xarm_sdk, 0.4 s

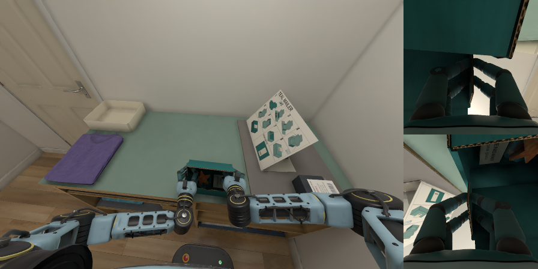R 430 -101 129, 81 -5 -58, 11 99 7, 0, tips 19 -9 129, 19 4 128, -19 8 129, -19 -5 128. L 441 98 113, 98 7 -19, -8 99 -8, 0, tips 18 8 129, 19 -5 128, -19 -7 129, -19 7 128. Base. Camera 130 8 695, 68 6 -73, 9 -100 0
right.set_servo_cartesian([429.9, -101.5, 128.6, 173.3, 54.0, 168.1])
right.set_gripper_position(0)
right.move_thumb(18.7, -9.0, 129.3)
right.move_index(18.6, 4.3, 127.9)
right.move_middle(-18.6, 7.8, 129.5)
right.move_ring(-18.6, -5.3, 128.3)
left.set_servo_cartesian([441.4, 97.6, 113.2, -157.3, 78.2, -152.9])
left.set_gripper_position(0)
left.move_thumb(18.4, 8.5, 129.5)
left.move_index(18.6, -4.8, 128.2)
left.move_middle(-18.6, -6.9, 129.1)
left.move_ring(-18.6, 6.6, 128.1)
base.move(0.0, 0.0, 0.0)

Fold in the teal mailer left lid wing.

right.set_servo_cartesian([425.4, -100.8, 120.7, 173.0, 57.4, 168.7])
right.move_thumb(18.6, 5.1, 122.3)
right.move_index(18.6, -14.3, 116.8)
right.move_middle(-18.6, -13.1, 117.5)
right.move_ring(-18.6, 15.7, 115.3)
left.set_servo_cartesian([437.6, 96.0, 107.5, -150.3, 81.8, -147.0])
left.set_gripper_position(1)
left.move_thumb(18.4, -3.5, 123.5)
left.move_index(18.6, 12.3, 118.1)
left.move_middle(-18.6, 8.6, 121.1)
left.move_ring(-18.6, -12.0, 117.1)
base.move(0.0, -0.2, 0.0)
